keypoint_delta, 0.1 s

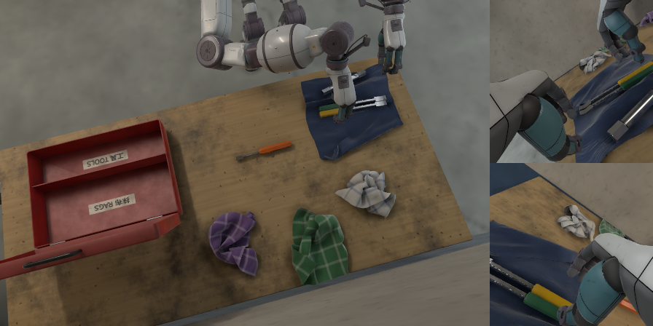R 277 1149 555, -2 100 0, 18 0 -98, 57, tips 21 19 153, 30 96 155, 6 97 154. L 454 1154 714, 4 93 -37, -13 37 92, 32, tips 22 -33 152, 30 -84 154, 6 -86 154. Base. Camera 2020, -3 96 29, 100 4 0

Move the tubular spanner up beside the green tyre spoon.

R458495477499499504504499496t500500500i500500501m500500500 L487491490502502513506511520t500500500i500500500m500500500 B500500500
